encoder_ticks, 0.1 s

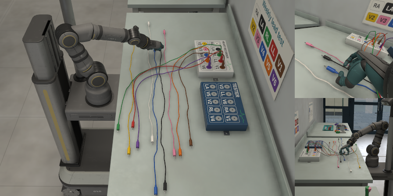R joints -19 -28 5 141 25 24 15, 348 198 882, -2 50 -86, 100 2 -1, 10, tips 14 24 90, 15 56 91, 5 37 62. Torso joints 358. Base. Camera 333 -1155 1917, -1 69 -72, 100 1 -1
1829,1724,2107,3649,2332,2321,2221,10,14,24,90,15,56,91,5,37,62,358,0,0,2048

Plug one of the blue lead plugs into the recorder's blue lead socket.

1827,1726,2107,3651,2333,2316,2220,10,14,23,90,14,56,91,5,37,62,358,0,0,2048
